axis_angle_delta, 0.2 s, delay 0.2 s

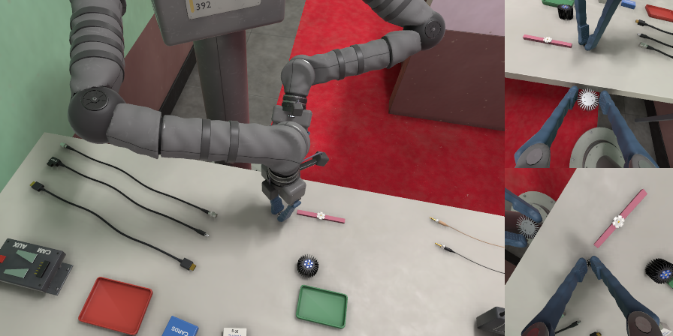R 510 -1 14, 1 0 -100, 95 30 1, 8. L 380 55 -6, 63 -39 -67, -53 -85 1, 44. Camera 913 -186 820, -55 16 -82, 31 95 -2

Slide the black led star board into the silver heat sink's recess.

right position: -2.7 -0.3 -0.4; rotation: 0.00 0.02 -1.00 20.7; gripper: 0.9
left position: 0.0 0.0 0.0; gripper: 3.4
